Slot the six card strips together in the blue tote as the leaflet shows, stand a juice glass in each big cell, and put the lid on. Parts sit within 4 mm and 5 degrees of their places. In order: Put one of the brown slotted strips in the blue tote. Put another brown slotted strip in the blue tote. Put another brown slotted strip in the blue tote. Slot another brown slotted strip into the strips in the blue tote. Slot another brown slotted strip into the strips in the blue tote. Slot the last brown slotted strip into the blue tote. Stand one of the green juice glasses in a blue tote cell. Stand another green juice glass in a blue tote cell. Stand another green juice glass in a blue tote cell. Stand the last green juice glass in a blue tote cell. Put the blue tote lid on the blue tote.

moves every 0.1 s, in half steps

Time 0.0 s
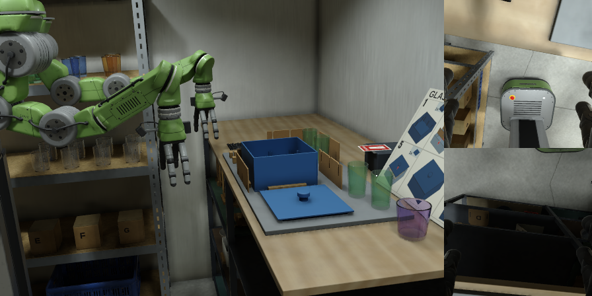C515 R459594529500600500470500595126t518426647i518574647m482574647r482426647e387559532 L477594643500600500530500405126t518574647i518426647m482426647r482574647e401547635

R498498500 L498498500
R498494502 L498494500
R498480502e502482500 L496480501e502482500
R496464499e502466500 L496464501e502466500
R496450499e502454500 L496450501e502454500
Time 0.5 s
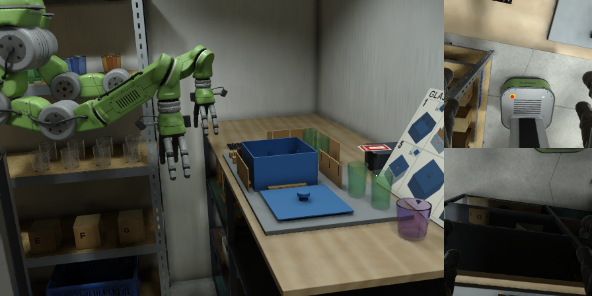C515 R459588529500600500470500595126t518426647i518574647m482574647r482426647e387555532 L477588643500600500530500405126t518574647i518426647m482426647r482574647e402543635

R496446499e504450501 L496446499e504450501
R498448502e504452501 L498448500e504450501
R498454502e504456501 L498454500e504454501
R498458502e502458500 L498458502e502456500
R498462500e502462500 L498462502e502460500
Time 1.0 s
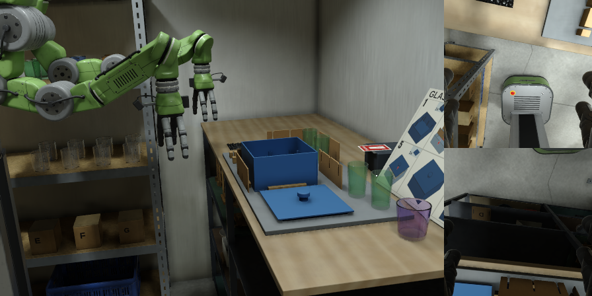C515 R459576530500600500470500595126t518426647i518574647m482574647r482426647e387542532 L477576643500600500530500405126t518574647i518426647m482426647r482574647e402531635

R498474500e500474500 L498474502e500468502
Le500486500
hold
hold
L498496500
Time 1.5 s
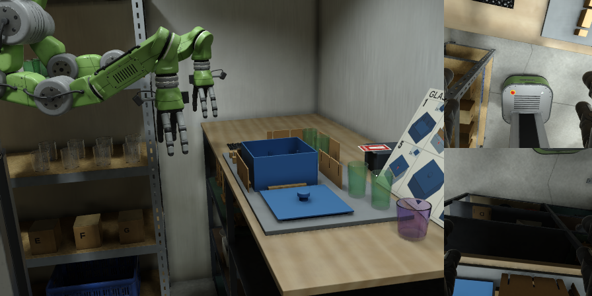C515 R459574529500600500470500595126t518426647i518574647m482574647r482426647e387538532 L477574643500600500530500405126t518574647i518426647m482426647r482574647e402527635

hold
R503498496500498500500t500504500i500496500m500496500r500504500 L491498505500494500500t500495500i500505500m500505500r500495500
R522500489500490500500t500510500i500490500m500490500r500510500 L484498516500480500500t500490500i500510500m500510500r500490500
R543502480500482500500t500512500i500489500m500489500r500511500 L474498528500464500500t500488500i500512500m500512500r500488500
R561502471500474498500t500510500i500489500m500489500r500511500 L466502541500452500500t500490500i500511500m500511500r500489500
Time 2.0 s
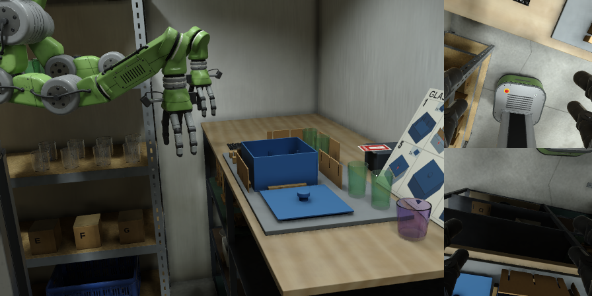C515 R466574526499600500461499592110t518437647i518563647m482563647r482437647e392538532 L473573647500600500547500412110t518563647i518437647m482437647r482563647e399528636

R572502466500470498500t500507500i500489500m500489500r500511500 L460502549500442500500t500493500i500511500m500511500r500489500
R572502466498470498500t500505500i500489500m500489500r500511500e567482486 L456500550500438500500t500495500i500511500m500511500r500489500
R563500471498472498500t500505500i500489500m500489500r500511500 L456500552500438502500t500495500i500511500m500511500r500489500
R548500477499478496500t500506500i500489500m500489500r500511500 L454500552500438502500t500494500i500511500m500511500r500489500
R531500484499486496500t500507500i500489500m500489500r500511500 L454502552500438502500t500493500i500511500m500511500r500489500
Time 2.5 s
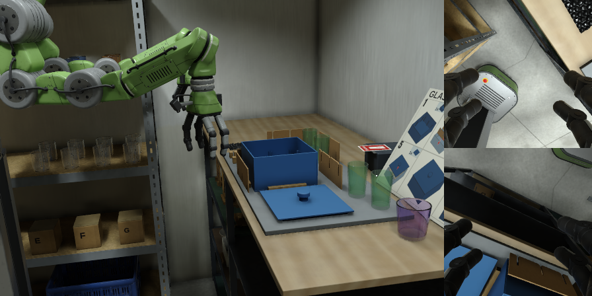C515 R482575519499600500441499581087t518446647i518548647m482548647r482452647e408534528 L464574660500600500585500447086t518554647i518452647m482452647r482548647e391534641

R511498492t500508500i500489500m500489500r500511500 L456500550500438500500t500492500i500511500m500511500r500489500
Rt500509500i500489500m500489500r500511500 L456500550500438500500t500491500i500512500m500512500r500488500
Rt500509500i500488500m500488500r500512500 L456500552500438502500t500491500i500512500m500512500r500488500
R498498502t500509500i500488500m500488500r500512500 L456500552500438502500t500491500i500512500m500512500r500488500
R498498502500500500500t500509500i500487500m500487500r500513500 L456500552500438502500t500491500i500512500m500512500r500488500
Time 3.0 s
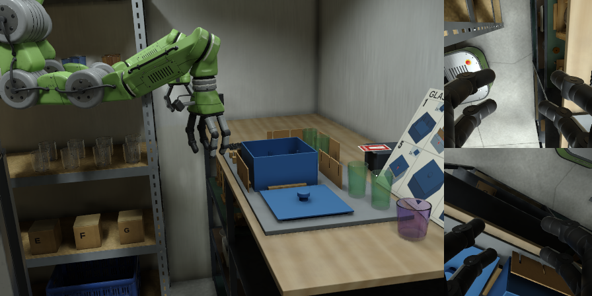C515 R484575518500600500439500579054t518460647i518530647m482530647r482470647e410534528 L451574675501600500600499508053t518540647i518470647m482470647r482530647e384537646

Rt500512500i500487500m500487500r500513500 L456500550500438500500t500488500i500513500m500513500r500487500
R498498500t500512499i500487499m500487499r500513499 L456500550500438500500t500488500i500513500m500513500r500487500
Rt500513499i500494499m500494499r500506499 L456502550500438502500t500487500i500506500m500506500r500494500
Rt500513500i500495500m500495500r500505500 L456500552500438502500t500487500i500505500m500505500r500495500
Rt500512500i500497500m500497500r500503500 L501496496498516498500t500496499i500503499m500503499r500497499 B500500501
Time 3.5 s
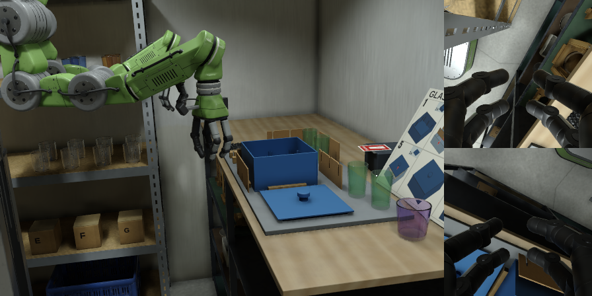C515 R486577514499600501440499580021t518480647i518517647m482517647r482483647e410534527 L445575683499600500583501557021t518520647i518483647m482483647r482517647e380540650

Rt500501500i500494499m500494499r500506499 Lt500497499i500508498m500508498r500492498
Rt500501499i500493498m500493498r500507498 L506494485t500498499 B499502501
Rt500500499 L506494487499540496500 B499501502
Li500502499m500502499
L477502519498480500500 B500500498
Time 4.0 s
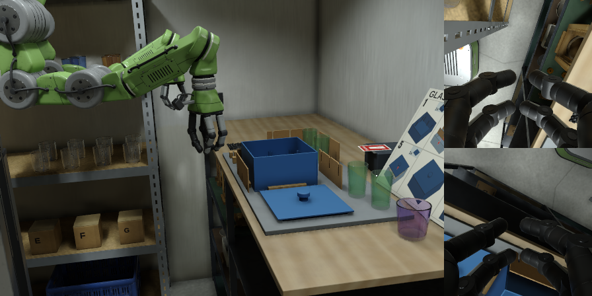C515 R483575518500600500440501580011t518483646i518510645m482510645r482490645e408534528 L446574681501600499592499540012t518518646i518490645m482490645r482510645e380539649

R499500496t500504499i500495498m500495498r500505498 L501498496500500500500t500496499i500504498m500504498r500496498
Rt500509497i500489495m500489495r500511495 Lt500493497i500509496m500509496r500490495
Rt500509496i500488494m500488494r500512494 Lt500493497i500509496m500509496
Rt500507497 Lt500495498r500493497
Ri500495498m500491496r500509496
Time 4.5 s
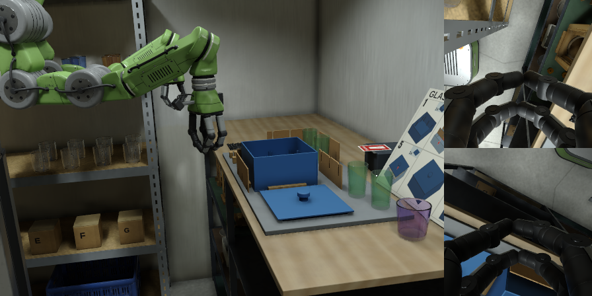C515 R483575518500600500439500579000t518489643i518502641m482506643r482494643e409534528 L445574681501600499592499540000t518512643i518498642m482494643r482506643e380539649

Rt500494504i500514506m500511504r500489504 Lt500506503i500486505m500490503r500510503
Rt500491504i500517506m500514504r500486504 L501496490t500508503i500483505m500487503r500513503
Rt500492503i500516504m500513503r500487503 L506492473m500488503r500512503
L510490457502500500500t500503501
Rm500502500r500498500 L512490449
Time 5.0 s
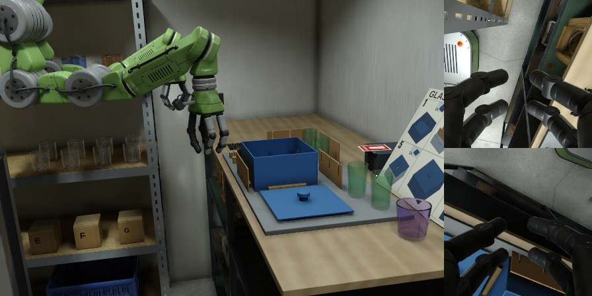C515 R484575518500600500439500580021t518481647i518518646m482519647r482481647e410534528 L448573675501600500592499540021t518519646i518482646m482482646r482518646e381539647

Ri500501500 L511490453
L509492463500500502500
R498498502 L505496479
L499498492
hold
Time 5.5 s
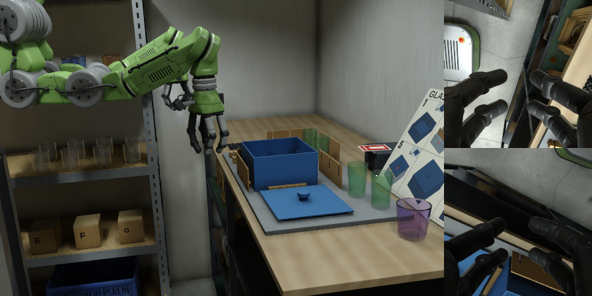C515 R484575518500600500439500580022t518481647i518519646m482519647r482481647e410534528 L450572668500600500592500540022t518519647i518481646m482481646r482519647e382537643

hold
L498498500
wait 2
R496498501
R496496501
hold
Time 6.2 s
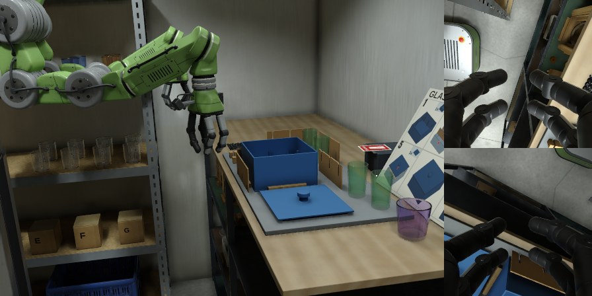C515 R483575518500600500439500580022t518481647i518519646m482519647r482481647e410534528 L450572668500600500592500540022t518519647i518481646m482481646r482519647e382537643

R496498499
hold
B501500500
B504497499
B511493497
B519488494
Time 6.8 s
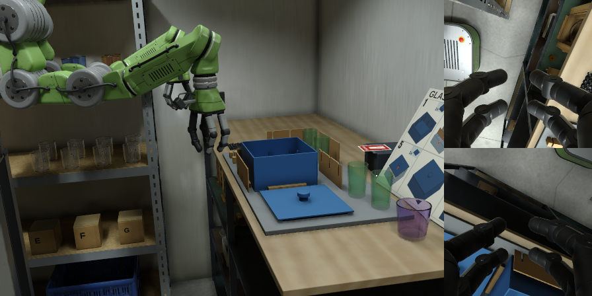C515 R485574517501600500440501580022t518481647i518519646m482519647r482481647e412534527 L453571667500600500592500539022t518519647i518481646m482481646r482519647e385537642

B526483492
B532479490
B538475489
B543472487
B547469486
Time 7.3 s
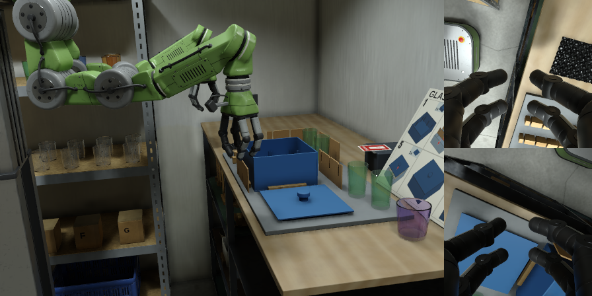C515 R504575505500600500443500582022t518481647i518519646m482519647r482481647e431534518 L477572656500600500593500536022t518519647i518481646m482481646r482519647e408537634

B549467485
B551466484
B553465483
B553465484
B551466485
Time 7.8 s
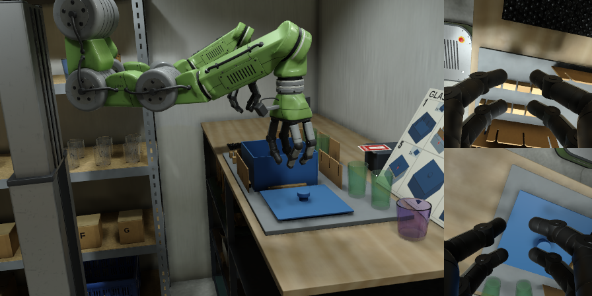C515 R531575485500600500448500585022t518481647i518519646m482519647r482481647e459534502 L513572638500600500595500530022t518519647i518481646m482481646r482519647e443537620

B548468485
B545470486
B541473487
B536477489
B529481491
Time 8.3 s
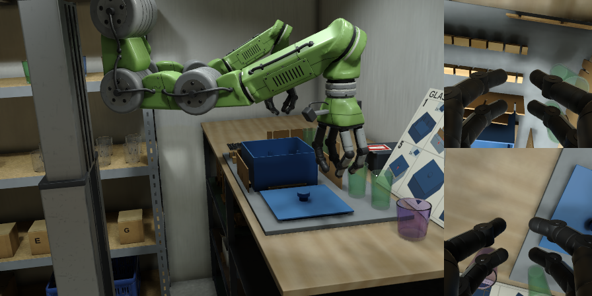C515 R555575466500600500452500588022t518481647i518519646m482519647r482481647e481534488 L545572619500600500597500525022t518519647i518481646m482481646r482519647e472537606

B523485493
L492498504 B516489495
B509494497
hold
hold
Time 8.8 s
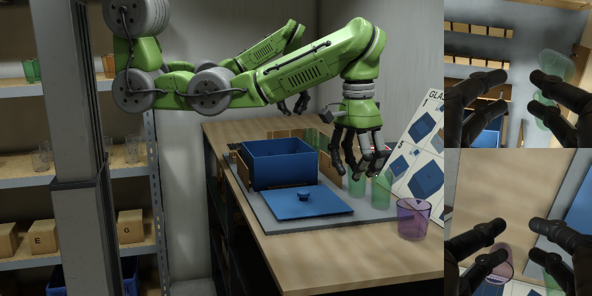C515 R560575461500600500454500589022t518481647i518519646m482519647r482481647e488534483 L552572614500600500597500524022t518519647i518481646m482481646r482519647e481537602

hold
hold
hold
hold
hold
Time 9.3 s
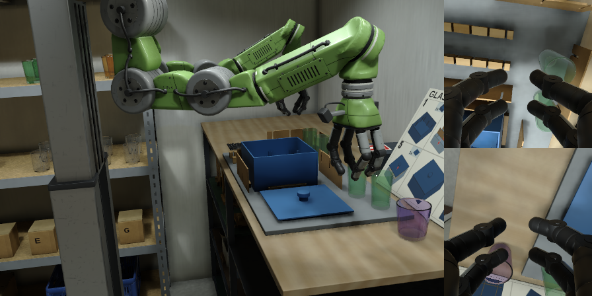C515 R560575461500600500454500589022t518481647i518519646m482519647r482481647e489534483 L552572615500600500597500524022t518519647i518481646m482481646r482519647e481537602

hold
hold
L486498520500486500500
L479500542500468500500
L471500561500454500500
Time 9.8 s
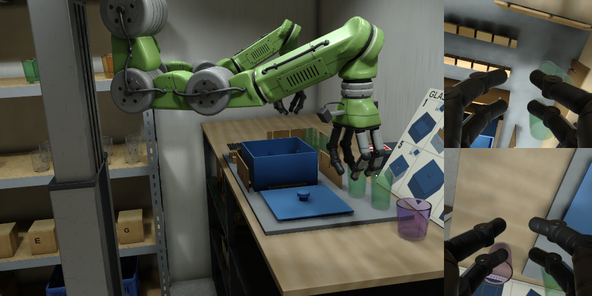C515 R560575461500600500454500589022t518481647i518519646m482519647r482481647e489534483 L549572620500600500592500538022t518519647i518481646m482481646r482519647e480537603

L466500573500446500500
L462500579500442500500
L460502581500440500500
L462500581500438500500
L462500579500440500500
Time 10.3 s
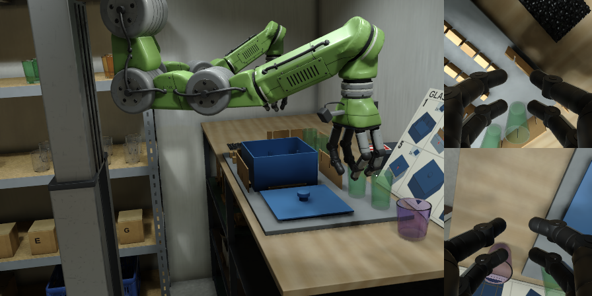C515 R560575462500600500454500589022t518481647i518519646m482519647r482481647e489534483 L540572642500600499558501581022t518519647i518481646m482481646r482519647e475538611

L464500577502442500500
L466500571502446500500
L471500555500458502500
L479498538500470500500
L488498520502484500500
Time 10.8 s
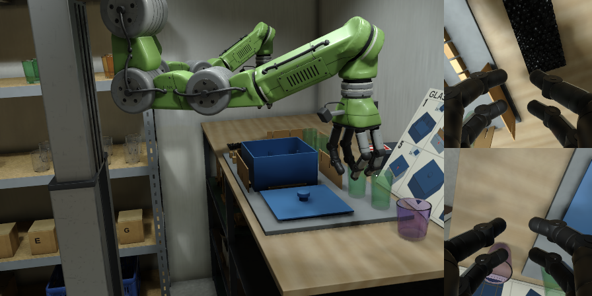C515 R560575462500600500454500589022t518481647i518519646m482519647r482481647e489534483 L533573657501600499522501598022t518519647i518481646m482481646r482519647e473538617

hold
hold
hold
hold
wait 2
L496498498
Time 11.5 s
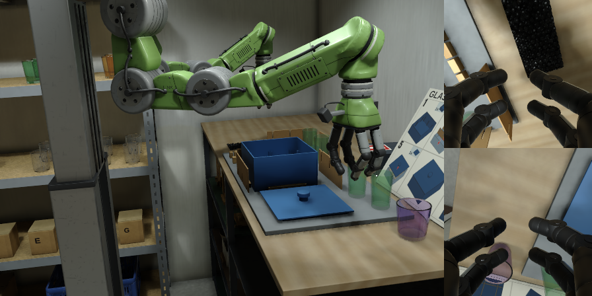C515 R560575462500600500454500589022t518481647i518519646m482519647r482481647e489534483 L533573657500600500522500598022t518519647i518481646m482481646r482519647e473538618

hold
hold
hold
E504508
E514531
E527558
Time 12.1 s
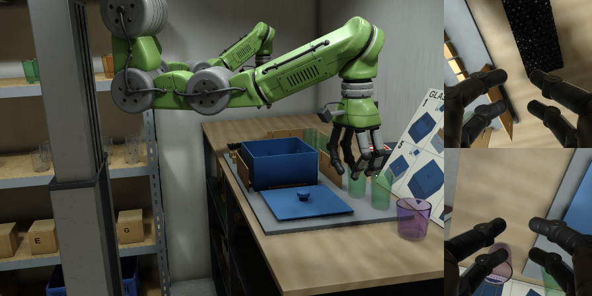C515 R560575462500600500454500589022t518481647i518519646m482519647r482481647e489534483 L533573657500600500522500598022t518519647i518481646m482481646r482519647e473538617

E535575
E533571
E522547
hold
hold
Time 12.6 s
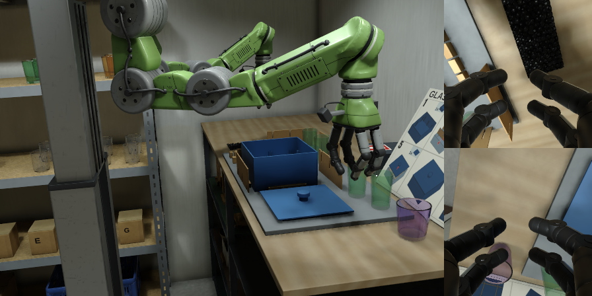C515 R560575462500600500454500589022t518481647i518519646m482519647r482481647e489534483 L533573657500600500522500598022t518519647i518481646m482481646r482519647e473538617

hold
hold
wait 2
R501500524500490500500t500504500i500497500m500497500r500503500
R503502551500480500500t500506500i500495500m500495500r500505500
R505502576500472500500m500495500r500505500
